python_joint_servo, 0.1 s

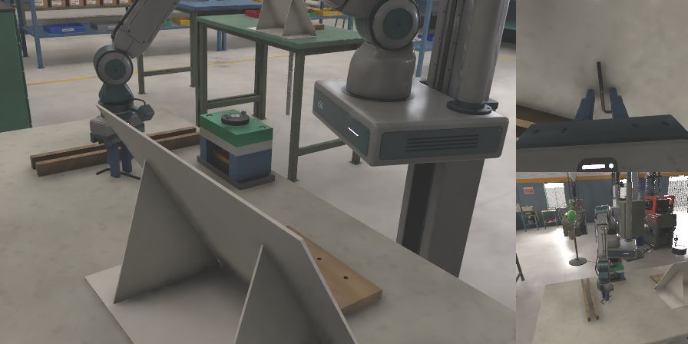R joints 3 58 6 85 -9 37 -129, 642 7 832, 0 0 -100, 70 72 0, 25. Torso joints 591. Base. Camera 621 1087 1294, -23 -89 -40, -97 24 3
arm.servo_j([0.059, 1.009, 0.108, 1.489, -0.152, 0.654, -2.249])
arm.gripper.move(0.025)
torso.move(0.591)
base.move(0.000, 0.000, 0.000)

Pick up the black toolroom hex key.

arm.servo_j([0.059, 1.009, 0.108, 1.488, -0.152, 0.655, -2.249])
arm.gripper.move(0.000)
